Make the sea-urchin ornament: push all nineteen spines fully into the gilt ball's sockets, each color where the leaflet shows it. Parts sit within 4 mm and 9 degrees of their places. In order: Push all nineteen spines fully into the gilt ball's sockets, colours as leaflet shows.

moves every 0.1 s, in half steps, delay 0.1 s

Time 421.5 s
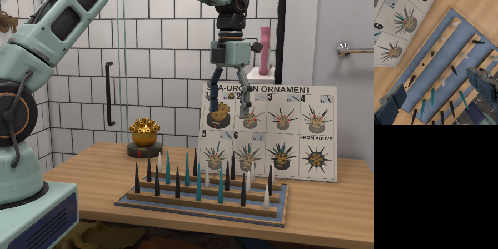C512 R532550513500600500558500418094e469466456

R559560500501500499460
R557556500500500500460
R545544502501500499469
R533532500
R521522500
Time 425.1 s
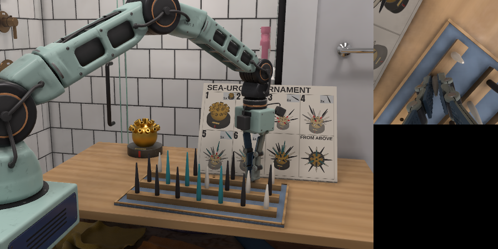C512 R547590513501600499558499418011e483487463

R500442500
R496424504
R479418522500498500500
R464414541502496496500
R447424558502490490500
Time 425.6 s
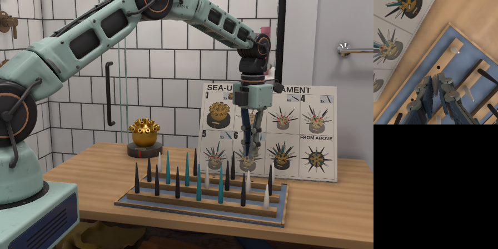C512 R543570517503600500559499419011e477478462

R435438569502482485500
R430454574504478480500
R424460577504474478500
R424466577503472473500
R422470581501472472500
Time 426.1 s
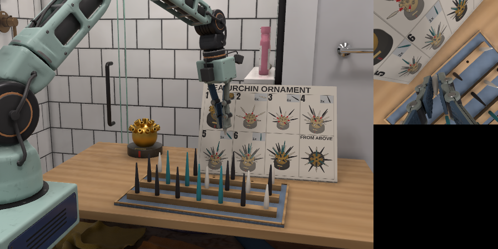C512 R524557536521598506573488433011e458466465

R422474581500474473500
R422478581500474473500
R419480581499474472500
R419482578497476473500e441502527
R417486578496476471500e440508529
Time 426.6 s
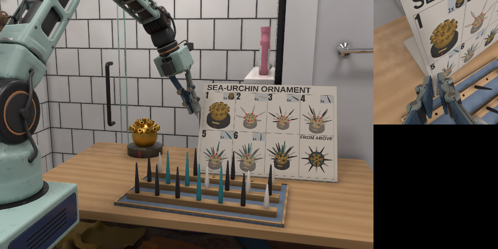C512 R502551558543589513581467452011e440463472

R417488575494476470500
R413488570494476470500
R410492568493478471500
R406496563492478470500
R403502560490478468500
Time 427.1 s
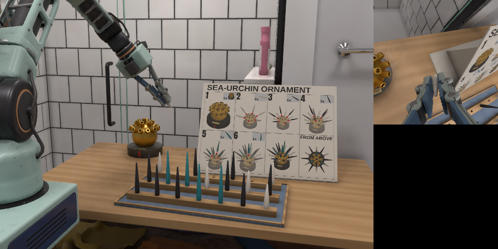C512 R478549576563575519577443472011e422469481

R398506551490480468500
R394512544489482467500
R397522529488482468500
R393532521487484471500
R399542516490488474500
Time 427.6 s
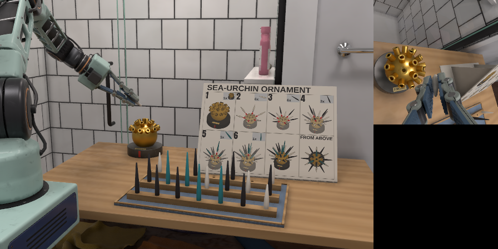C512 R450553586579557524560421492011e401482488

R411554515493490480500
R444566515495494488500
R479568516497498494500
R506556513
R517538509
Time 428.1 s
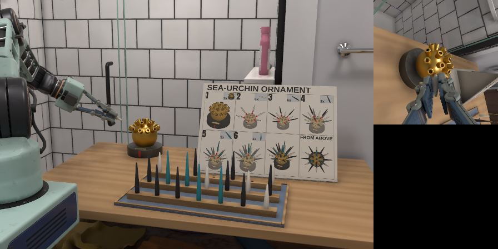C512 R437569590584549525551414498011e391499494

R512516505
hold
R499502499
hold
R500500500
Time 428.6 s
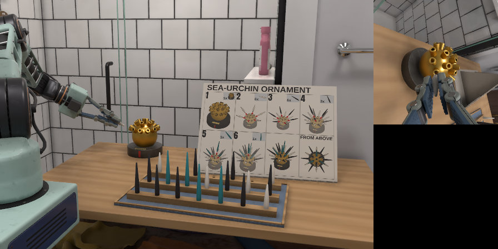C512 R439571591583549526552414497011e392500494

R506502500
R508506500
R511506501
R511506501
R513506502
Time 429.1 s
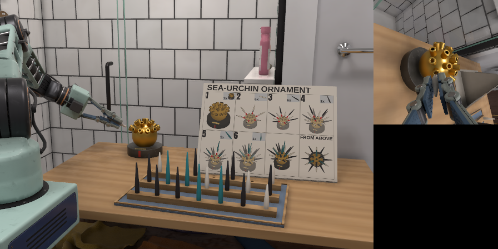C512 R441572591583549526552414497011e393501495

R511506503
R508506503
R508506503
R511506503
R514508504
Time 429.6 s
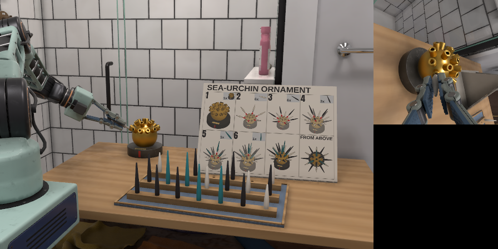C512 R444574592583549526552414497011e394502496

R517510504
R514510504
R508506503
hold
hold
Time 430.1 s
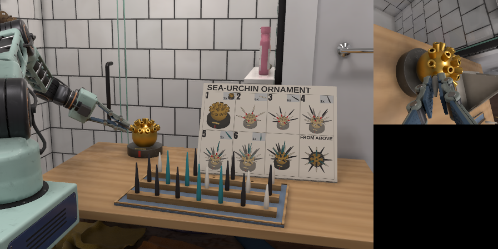C512 R446575593583549526551414497011e395504496

R503502500500498500510
R503502500500498500509
hold
hold
R490496498
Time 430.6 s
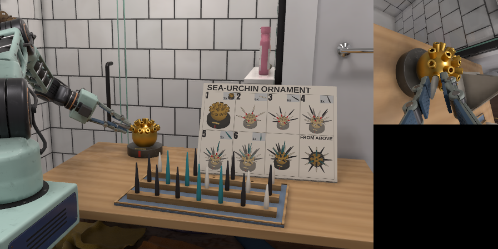C512 R447576593583549526551414498020e395503496

R478488493
R461478489500502500506
R447468486
R446456470500500503500
R459444448498498507500e491414457
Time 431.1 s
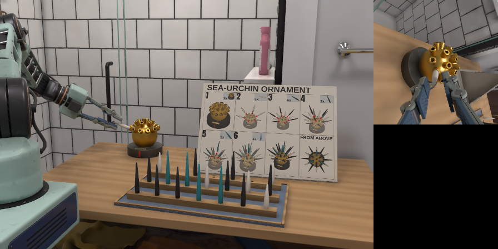C512 R436569589583550526552415498026e391497492

R488438430498498515500
R521444422496498525500
R545456424497496532500
R555464432495494537500
R559470437494494538500
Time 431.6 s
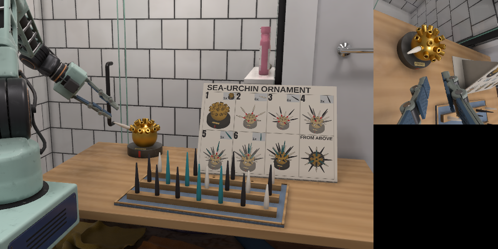C512 R442556570568568529570429503026e402465474

R561474437494494538500
R567478431495494537500
R572480427495494534500
R576484423497494532500
R576490423496492528500
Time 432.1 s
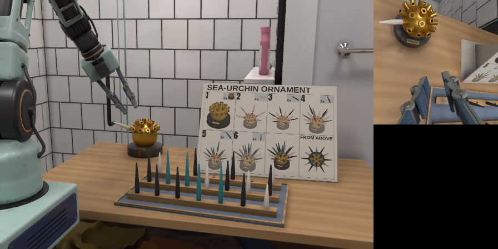C512 R460550551540587529589455511026e423449454

R578494422496492525500
R578500422499494523500
R575502422500494518500
R576504420501492516500
R576506420501492513500
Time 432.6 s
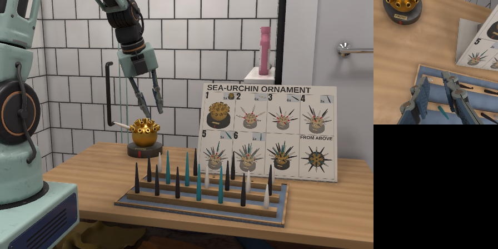C512 R481550530520593531595473518026e434444438

R578510419504494513500
R575510419505494512500
R575512419507492510500
R574514420509492510500
R574516420514494509500
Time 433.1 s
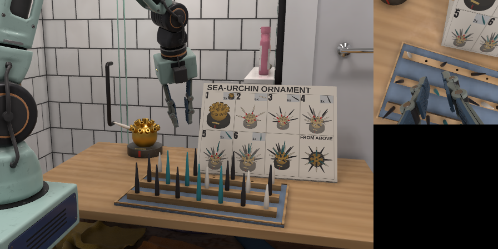C512 R501553508507592538596483523026e442444430

R575516416517494509500
R571516420519492512500
R574518420522490512500
R576520420526492514500
R569518424528492516500
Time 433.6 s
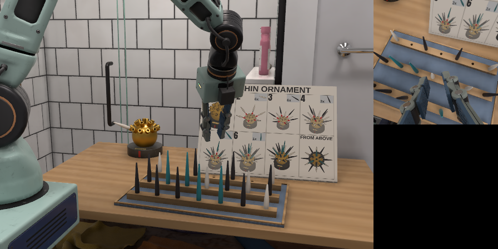C512 R522557487493583555596490527026e459449423

R566518427530492516500
R562518434532492517500
R559518437532492517500
R562518434530494519500
R566520430529494517500
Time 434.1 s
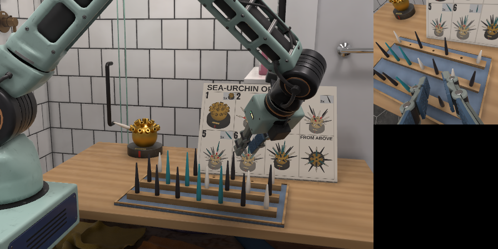C512 R539562468476561575595498532026e486467411

R563518432523496514500
R554516441515498508500
R544512453
R533510465501500501500
R519504480
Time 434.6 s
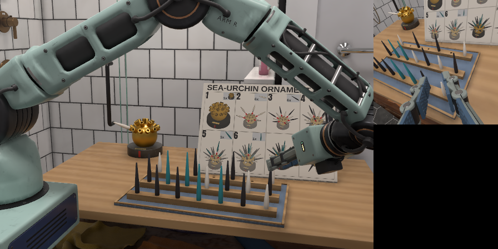C512 R553565453469550581594501535026e499487401

R509502492
hold
hold
hold
R497514508
R493530517e506506513
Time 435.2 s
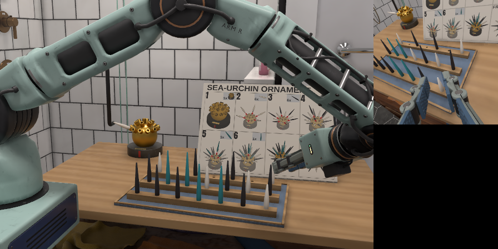C512 R554566452470550581594501535026e499488401

R487550528501500499500
R485564535
R484572539
R487566536
R487558530
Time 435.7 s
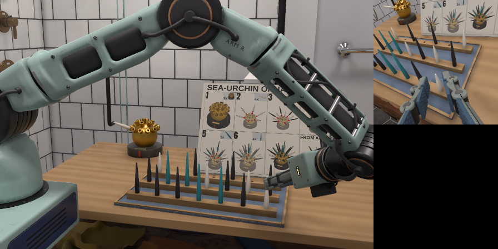C512 R551581461470549582594500535026e503494404

R490546525499500499494
R492534518
R495522512
R497512506
hold
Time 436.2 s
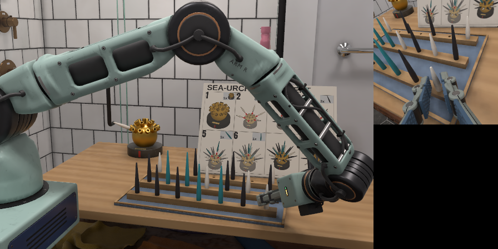C512 R548591466470550581594500535020e505498406

hold
R501498499500500500480
hold
hold
hold
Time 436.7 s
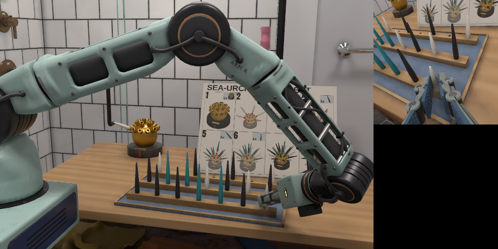C512 R549591466470550581594500535011e505498406

hold
hold
R500486500
R500468500
R500446500
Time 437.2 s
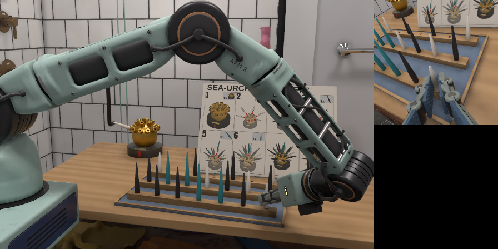C512 R549588466470550581594500535011e504496406

R500430506
R487422525
R476422548499500499500
R467432568496500496500
R460444581495502494500
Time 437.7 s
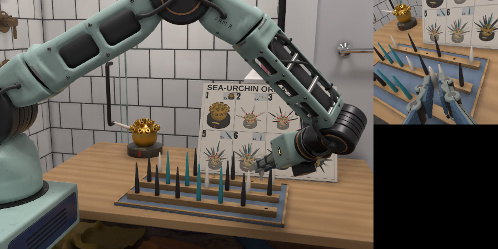C512 R544569475471552581594498534011e495479410

R454456590493504490500e444428548
R453464591491506487500
R453468591489506485500
R451470592488506484500
R451476592487506482500
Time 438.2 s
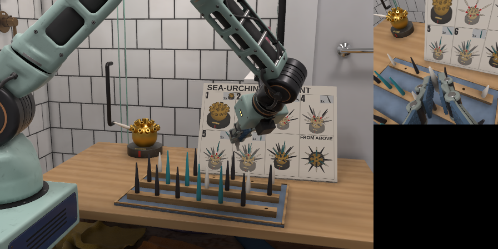C512 R531559500482561577595489530011e479462422

R451478592487506482500
R451480592488506484500
R451482595490506482500
R450484596490508482500
R448484595490508482500
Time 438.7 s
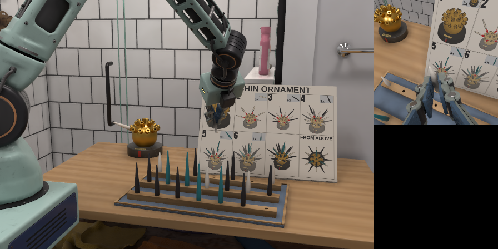C512 R517554525498571571594477526011e463453433

R448484595490506482500
R448486592490506482500
R446490592490506482500
R443490595490508482500
R443490592490508482500e436504566
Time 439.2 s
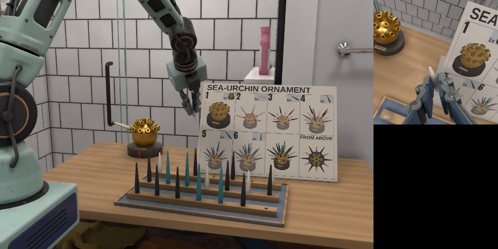C512 R502551551514577563591465523011e449451447

R438490593491506481500e431510570
R434494591491506481500e427518571
R430496590490506482500e421526574
R430500587490508482500e411534575
R429502583491508481500
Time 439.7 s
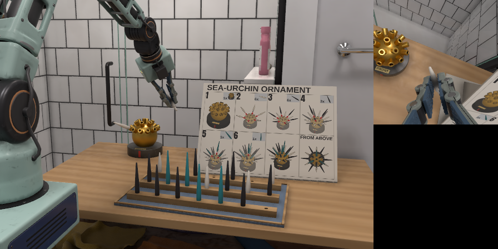C512 R485549574530579553585453522011e429457466

R422506581491508481500
R420508575491508481500
R414514569491506481500
R412520563491506481500
R413526559492506483500
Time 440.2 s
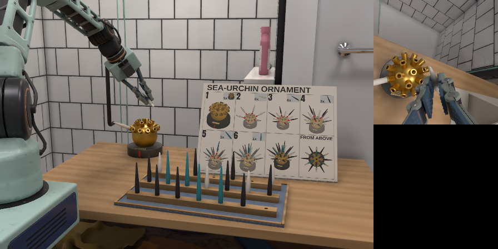C512 R463552594547577544577440522011e406474483

R412534558494504484500
R420544558495504488500
R435552559498502491500
R462560553499500496500
R489558545
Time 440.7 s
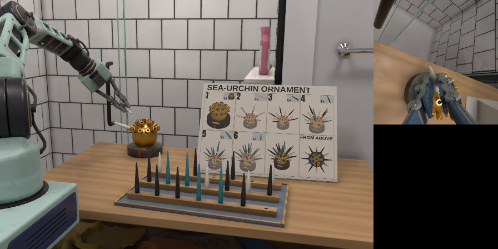C512 R444564609557573538571433522011e398500496

R508544530
R516532518
R512514508
R504504502
hold
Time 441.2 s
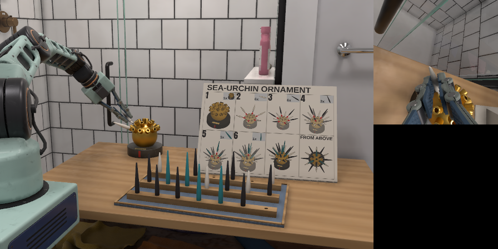C512 R446572613556573539572434522011e402509500

hold
R504500499499502501500
R507502496497504500500
R507506493497504500500
R507508493
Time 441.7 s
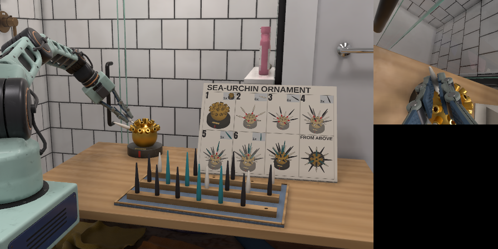C512 R447572613557574536572434521011e404510500

R510508491
R512508489
R511508488
R509506489
R506504495
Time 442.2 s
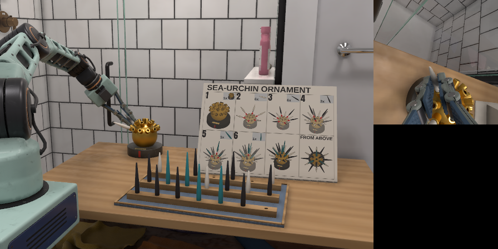C512 R450574610557574537572434521011e402506499

R503502497
hold
hold
R503502497500500500510
R503502497500500500509
hold
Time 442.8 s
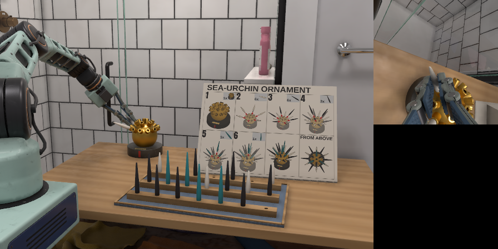C512 R450575610557574537572434521014e401506499

hold
R493492498
R486480494
R485462484500500500506
R497448470
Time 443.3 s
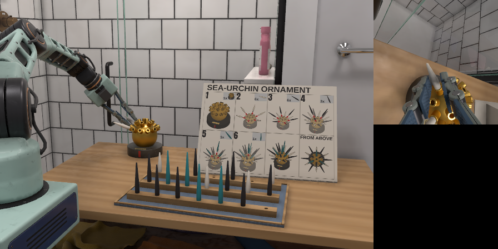C512 R449572609557574537572434521020e399501497

R515434457503500503500
R534428448504498507500
R546422440505496512500
R553424439508496515500
R558426439510494518500
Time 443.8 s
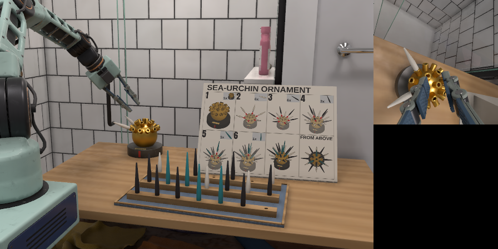C512 R456553596551576541576438521026e402475483

R561432442512492519500
R567438437512492519500
R569450433510494520500e572434427
R574462430510494520500
R579472426512492519500
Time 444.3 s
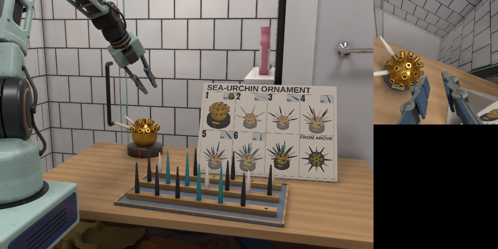C512 R473537579534578553584450520026e421454463

R578484425512492519500
R578494425512494519500
R580502425512494519500e568486441
R579508423512492519500e565494450
R578514425512490519500e566502457
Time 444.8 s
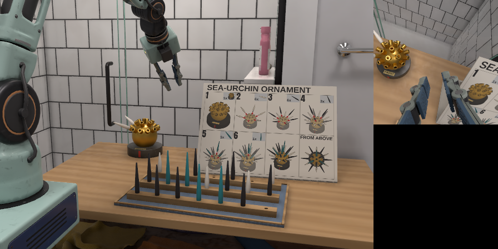C512 R494535559517575564590463521026e441448445

R583518422512492519500
R582524424515492519500
R579528423515492519500
R576532426513492518500
R576534426513492518500
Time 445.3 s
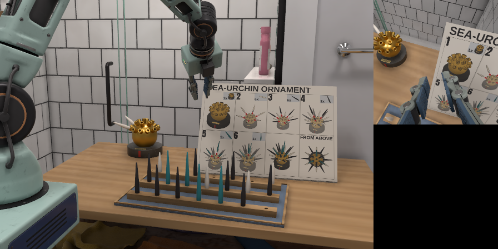C512 R516540539498568573594476524026e460452437

R575536427513492518500
R576538426516492518500
R576538429516492518500
R573538429513492518500
R572538430513492518500
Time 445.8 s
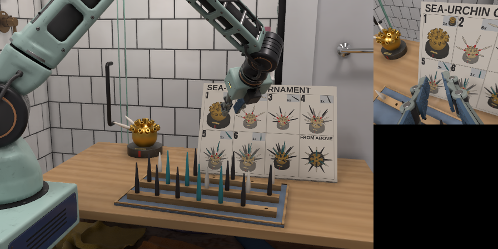C512 R536550519482556581595489529026e483467431

R575540427515494516500
R576540429515494516500
R573538432512496513500
R567534437508498509500
R558530442505498506500
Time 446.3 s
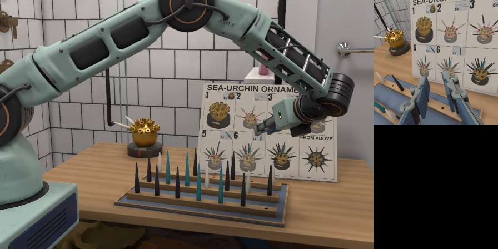C512 R557560500469543585594499534026e503494423

R545524454
R536518468
R522510480501502499500
R510506491
hold
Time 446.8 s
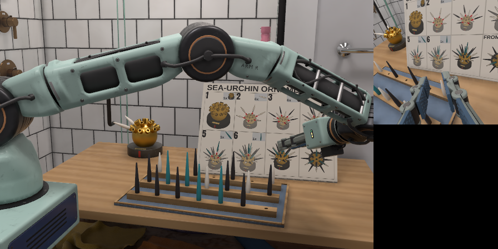C512 R567565490468541586594500535026e507506419

hold
hold
R498514510
R496530520
R490552533
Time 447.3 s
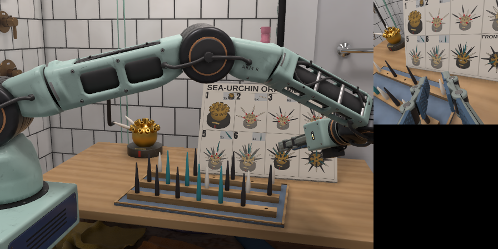C512 R566567491468541586594500535026e508508420

R486566542
R484574544499500501500
R486572542
R487560533e503532527
R489548529499500499494
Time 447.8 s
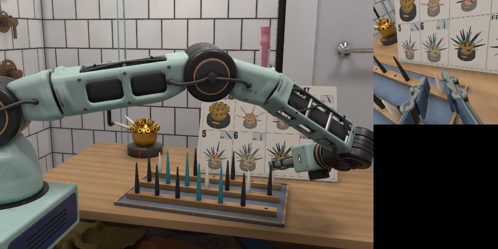C512 R563585502468541585594501535026e509517426

R492534521
R495524512
R498512507
hold
R500500500
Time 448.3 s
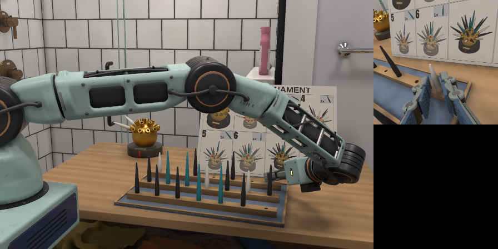C512 R561591507468541585594500535020e509521429

R500500497500500500480
hold
R500500500
hold
hold
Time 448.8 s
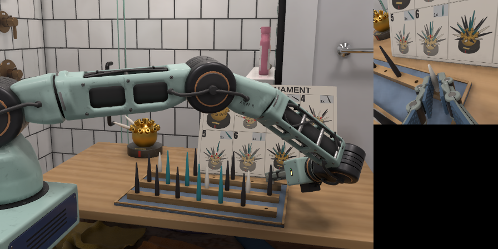C512 R561591506468541585594500535011e509520429

hold
R500484500
R500466500
R500446500
R500430500
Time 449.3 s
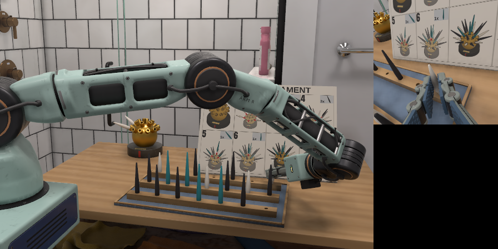C512 R561587506468541585594500535011e508515428

R496412504
R490398509
R476394519498502504500
R463402528494504508500
R450412540488508514500
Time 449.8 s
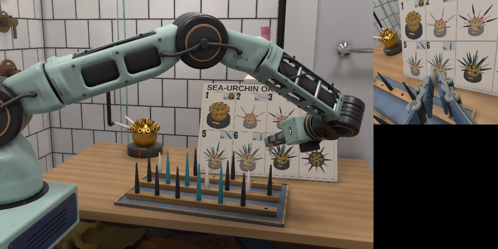C512 R557562509469542585594503533011e501493428

R439428549482510519500
R429444556478514523500
R423458561476516524500
R417470564478516523500
R416482565478518523500
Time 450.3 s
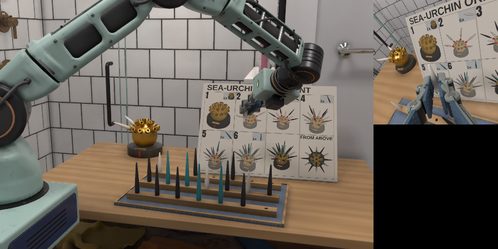C512 R538545524471552580595525518011e485471437

R417490566478520523500e437454541
R416494571478520523500
R417500572478520520500
R421502571478522520500
R424504577479522522500
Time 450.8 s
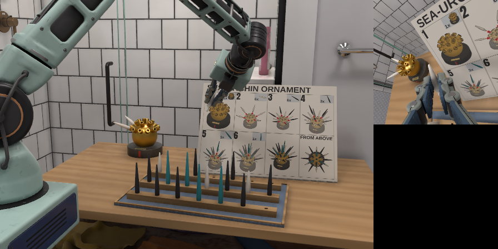C512 R516544542474562574589546493011e469461446

R428508581479522519500
R433514584479524519500
R437518589479526519500
R450526594481526517500
R462532596481526517500
